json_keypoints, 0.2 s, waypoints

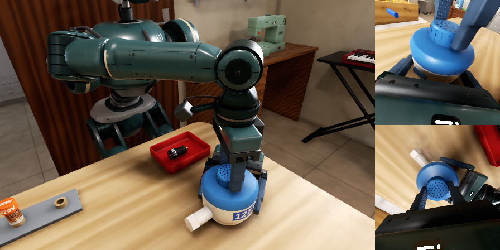R 608 -152 102, -1 1 -100, -82 57 1, 51. L 606 -147 25, 42 -85 -31, -90 -44 0, 106. Base. Camera 793 -423 401, -64 57 -51, 68 73 -3
{"right": {"points": [608.8, -153.3, 222.0, 637.3, -172.0, 101.7, 579.0, -132.0, 102.4]}, "left": {"points": [555.6, -44.8, 62.4, 549.5, -174.9, 25.3, 662.4, -119.6, 25.6]}, "base": [0.0, 0.0, 0.000]}

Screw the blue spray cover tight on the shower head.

{"right": {"points": [609.1, -152.7, 222.2, 623.5, -178.3, 102.0, 593.0, -125.6, 102.5]}, "left": {"points": [555.5, -44.9, 62.3, 554.1, -172.7, 24.8, 657.9, -121.7, 25.3]}, "base": [-0.1, 0.0, 0.000]}
